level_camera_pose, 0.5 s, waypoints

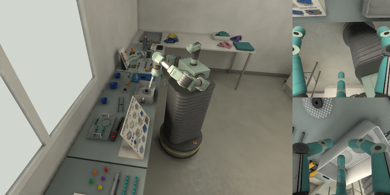R -113 984 1538, 2 100 0, 99 -1 12, 36, tips 0 -28 145, 21 12 144, -22 13 144. L 96 800 1188, 0 100 0, -35 0 94, 142, tips 0 82 147, 71 -41 147, -71 -41 147. Base. Camera 1143, 1 63 78, 100 -2 0
R472746634502600500599499512036t500500500i500500500m500500500 L524700547500600500465500594142t500500500i500500500m500500500 B500500500

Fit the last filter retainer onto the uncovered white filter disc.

R444767638500600500586500552052t500494502i508505503m493505503
